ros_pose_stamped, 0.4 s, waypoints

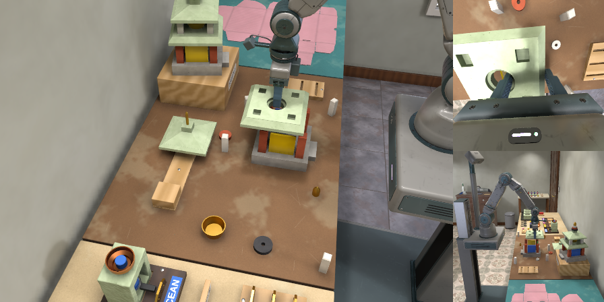R 479 -27 179, 0 -2 -100, 5 -100 2, 61. Base. Camera 383 860 873, 18 -67 -72, -96 -26 0
pose: {position: {x: 0.4791, y: -0.0270, z: 0.1791}, orientation: {x: 1.000, y: 0.025, z: -0.001, w: 0.011}}
gripper: {position: 0.0614}
base: {forward: 0.0000, left: 0.0000, turn_left: 0.000}

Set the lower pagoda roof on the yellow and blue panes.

pose: {position: {x: 0.4516, y: -0.0552, z: 0.1491}, orientation: {x: 1.000, y: 0.021, z: -0.003, w: 0.000}}
gripper: {position: 0.0505}
base: {forward: -0.0001, left: 0.0000, turn_left: 0.000}
